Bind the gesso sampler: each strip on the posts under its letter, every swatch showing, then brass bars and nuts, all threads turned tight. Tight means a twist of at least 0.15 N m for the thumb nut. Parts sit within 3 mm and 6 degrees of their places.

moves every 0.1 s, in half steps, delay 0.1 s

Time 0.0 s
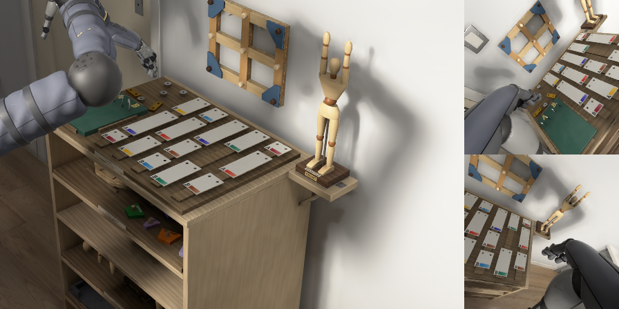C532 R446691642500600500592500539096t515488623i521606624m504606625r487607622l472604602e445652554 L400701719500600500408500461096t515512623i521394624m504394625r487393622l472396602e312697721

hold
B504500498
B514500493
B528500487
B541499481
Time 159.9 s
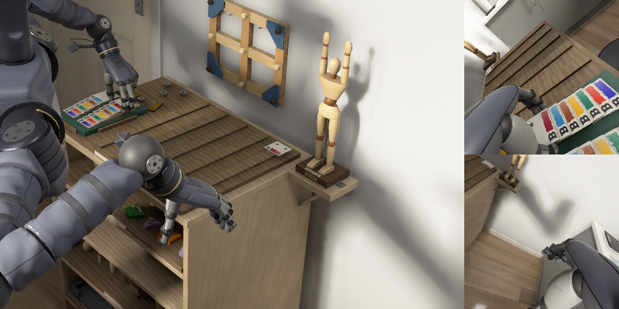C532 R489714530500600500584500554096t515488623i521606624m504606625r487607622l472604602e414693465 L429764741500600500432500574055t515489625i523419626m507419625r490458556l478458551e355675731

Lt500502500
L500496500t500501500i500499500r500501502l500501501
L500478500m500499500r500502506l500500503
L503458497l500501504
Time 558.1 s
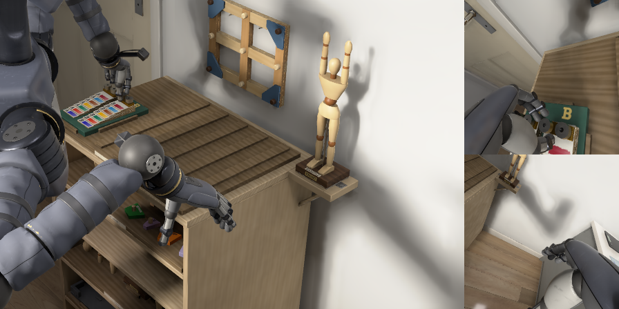C532 R489714530500600500584500554096t515488623i521606624m504606625r487607622l472604602e414693465 L430759748500600500486500401027t515474625i524432625m506432625r490460566l478461559e389641726

Li500504500
L500500500500502500500t500495500i500504500m500505500
Lt501500500i500504500m500505500
Lt500500499i500504500m500505500
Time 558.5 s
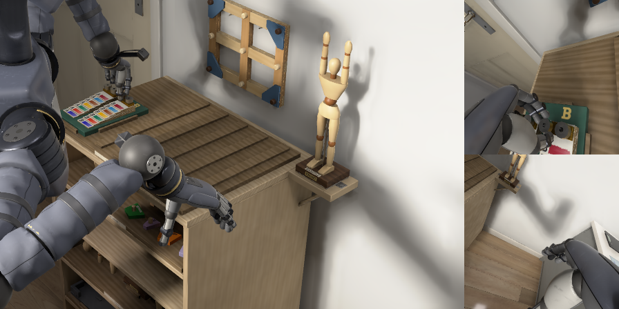C532 R489714530500600500584500554096t515488623i521606624m504606625r487607622l472604602e414693465 L430759748500600500485500401019t515471625i524437625m506438625r490460566l478461559e389641726

L500500500500502500500i500504500m500505500
L500500500t500491498i499502499m500503498
Lt502476493i498508497m499508496r500499498l501500498
L499500498500504500500t504464485i498515494m499515492r500500497
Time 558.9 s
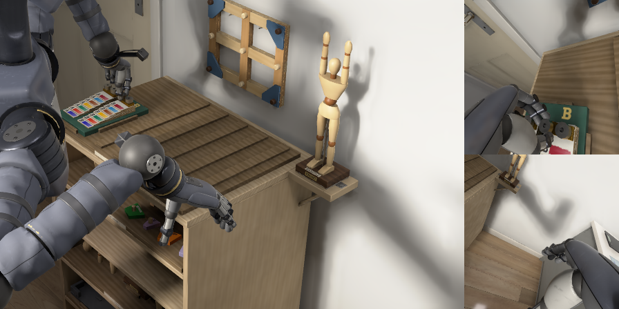C532 R489714530500600500584500554096t515488623i521606624m504606625r487607622l472604602e414693465 L430759748500600500484500401015t514469624i523438625m506440625r490460565l479461559e388641726

L500500500500516500500t505463482i498517493m499517491r500500497l501500497
L501500502499528498500i497519493m499518491r500500497
L501500502499532498500t506464483r500500497l500500498
L502500501500534500500i496519492r500500497l500500498
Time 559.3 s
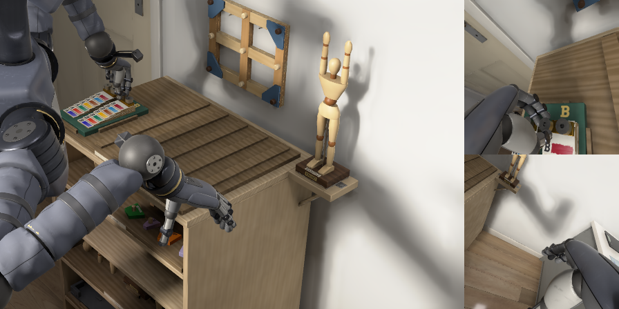C532 R489714530500600500584500554096t515488623i521606624m504606625r487607622l472604602e414693465 L430759748500600500468500405012t515467624i524438625m506442624r490460562l479460556e384641725

L502500501500534500500m499515492r500500497l500499498
L502500501500534500500e480498497
L502500499500534500500t502464482i498521491m500513493r500499497l500499498
L502500501502534499500
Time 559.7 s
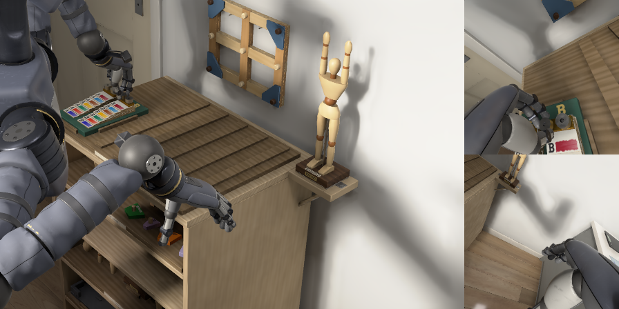C532 R489714530500600500584500554096t515488623i521606624m504606625r487607622l472604602e413692465 L430759747500600499445499417010t518466624i524439625m503444624r490460558l479459553e380640725

L503500503502534499500
L503500503500534500500t500465483i494518493m502513493r500499499l500499498
L503500503500534500500
L504500501500532500500
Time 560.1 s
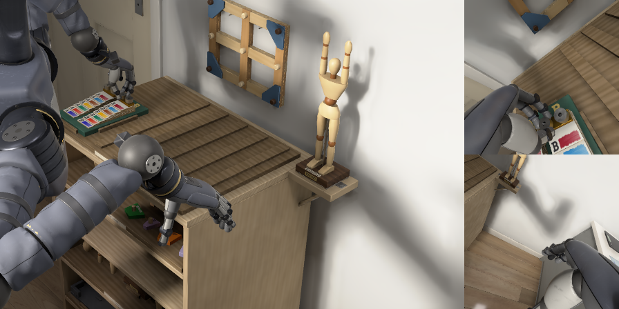C532 R488714530500600500584500554096t515488623i521606624m504606625r487607622l472604602e413692465 L430759748500600500426500433009t522466624i525438625m505444624r490459557l478458551e373642724

L504502499500520500500t495466483i495521491m500511494r499499499
L506500498499508498500
Lt492467483r500499499
L506500498500502500500
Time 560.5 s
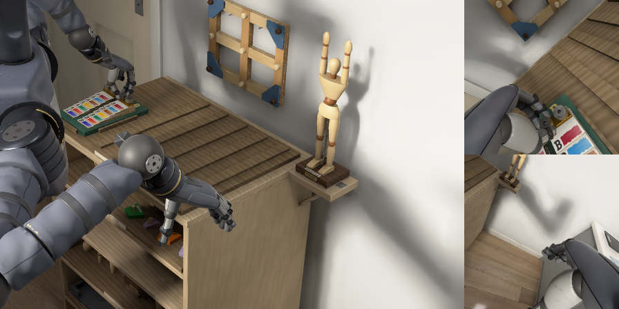C532 R489714530500600500584500554096t515488623i521606624m504606625r487607622l472604602e413692465 L430759748500600500420500440009t523465624i524438625m505445623r490458556l478458550e370643724

Lt491467483r500499500
L504500499500502500500
L504500499500502500500t490467483
L506500498500502500500
L506500498500502500500t489467483
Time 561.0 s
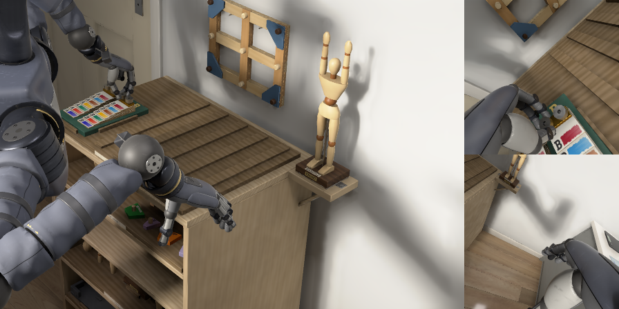C532 R488714530500600500584500554096t515488623i521606624m504606625r487607622l472604602e413692465 L430759748500600500419500441009t522465624i524438625m505445623r490457556l478458550e370643724

hold
L506500498500502500500t488467483m501510495
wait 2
L506500498t493482493i498512496m500505497
Lt499500500i500501500m499500500
L506498498t500501500i500499500m500498500
L504496499t499502500i500497500m500497500
Lt499503500i499496500m500495500
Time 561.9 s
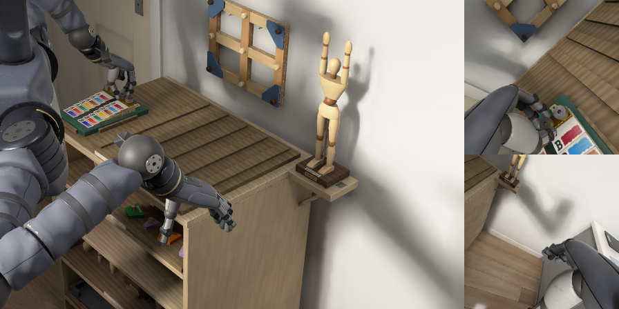C532 R489714530500600500584500554096t515488623i521606624m504606625r487607622l472604602e413692465 L430759748500600500419500442014t523468624i525436626m505444624r490457556l478458550e370643724

Lt497507500i499493500m500489501r500501502l500501501
Lt494508500i499496500m501487501r500503503l501502505
Lt494505500m502490501r500501505l500501504
Lm501497500r500501503l501502504
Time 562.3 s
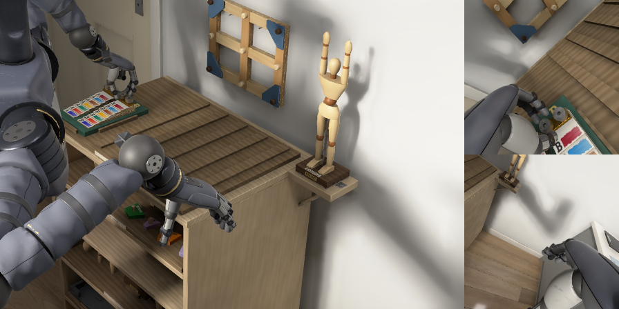C532 R489714529500600500584500554096t515488623i521606624m504606625r487607622l472604602e413692465 L431759748500600500418500442031t518476624i524430626m505430625r490459559l478460554e370643724

Lt497500500m501500500r500500502l501501504
Lr500500502l501501504
L498500501r500500502
Lr500500502
